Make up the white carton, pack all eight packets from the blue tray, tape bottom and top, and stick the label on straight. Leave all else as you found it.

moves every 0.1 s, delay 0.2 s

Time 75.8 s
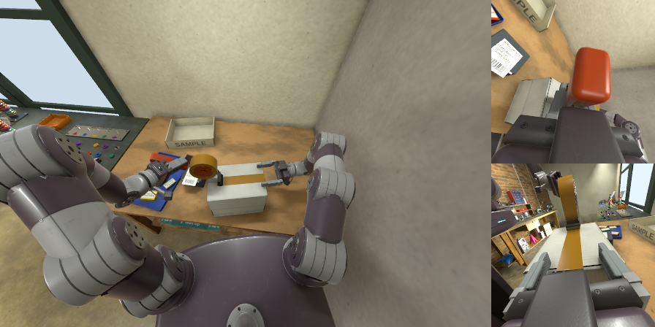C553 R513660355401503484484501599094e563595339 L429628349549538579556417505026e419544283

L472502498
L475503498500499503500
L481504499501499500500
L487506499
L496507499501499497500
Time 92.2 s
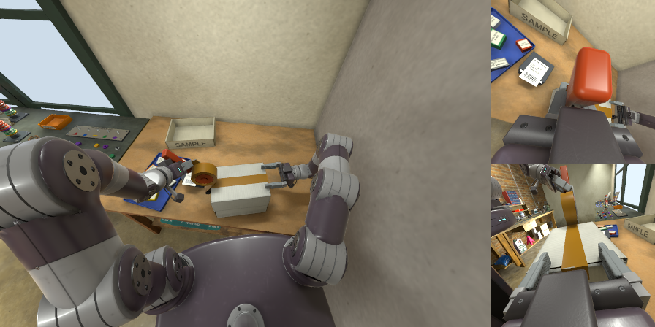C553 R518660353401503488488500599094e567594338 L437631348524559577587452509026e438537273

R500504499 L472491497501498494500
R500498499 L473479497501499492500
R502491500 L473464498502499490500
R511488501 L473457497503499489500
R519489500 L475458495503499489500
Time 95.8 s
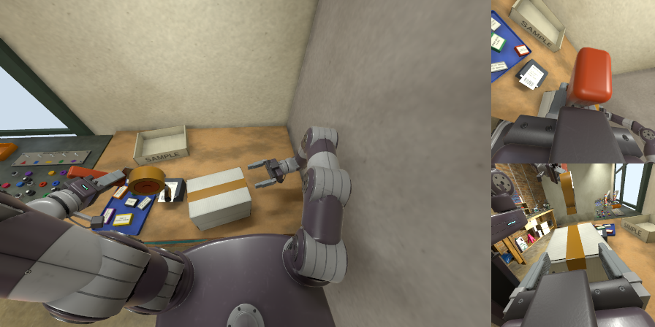C553 R504655350405505471471500596094e555589340 L395611321521550584571433522026e427532259

hold
hold
hold
L502512514503510514500
L504525529506521530500
L505530535507525535500
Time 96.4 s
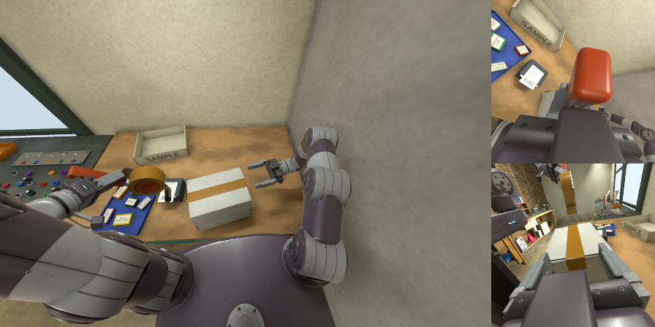C553 R504655350405505471471500596094e554589340 L395615326522551583583445512026e425533261

L505529533507526534500
L506529532507527534500
L508529532508527534500
L509529532508527533500
L509529532508528533500
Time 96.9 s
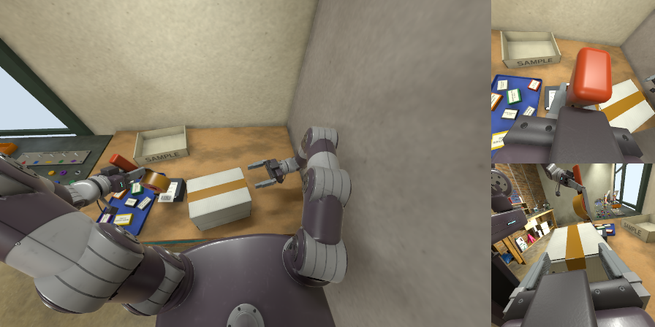C553 R504656349405506471471500596094e555589339 L397630343525556579595502468026e416542274

L510530532508529533500
L511529530509528532500
L513529529509529533500
L514529529509530533500
L515529529510530532500
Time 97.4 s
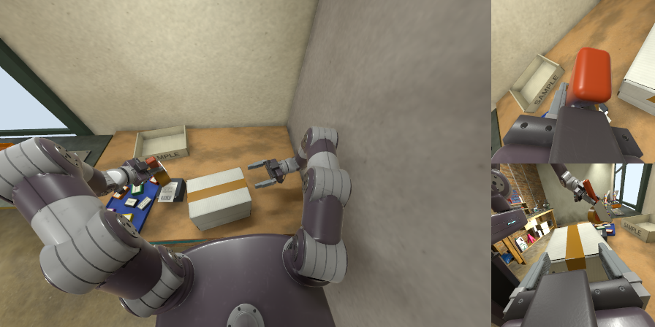C553 R504656349405506471471500596094e555589339 L402647361530561574548558434026e412555290

L516529528510530531500
L517529527510530531500
L518528527511531531500
L520528527512532531500
L522529526512532530500
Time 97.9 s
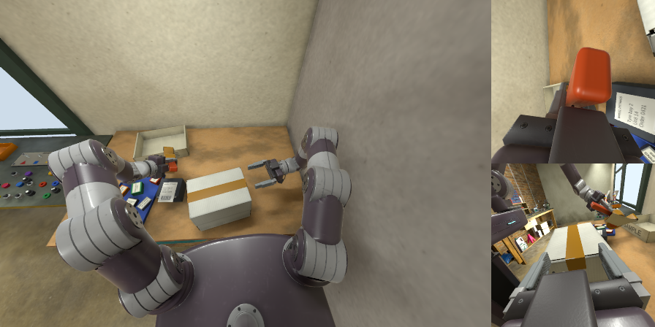C553 R504656349405506471471500596094e555589339 L412666378534566567462575446026e414571303

L523529525513532530500
L523528524513532529500
L524528524513532528500
L525528525514533528500
L526529525515534528500
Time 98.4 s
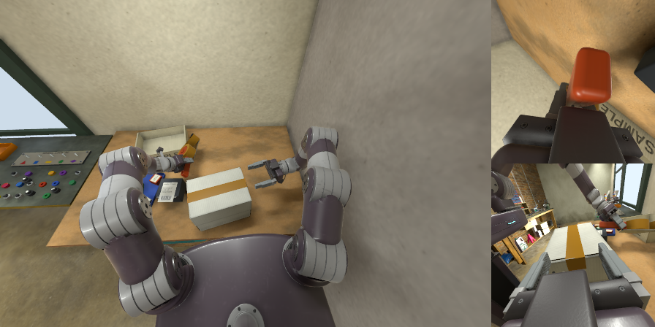C553 R504656349405505471471500596094e555589339 L424683392538571560411546502026e419588314

L525528524515533526500
L522527521514529522500
L519528517512524518500
L511528510508514511500
L504527503504506505500
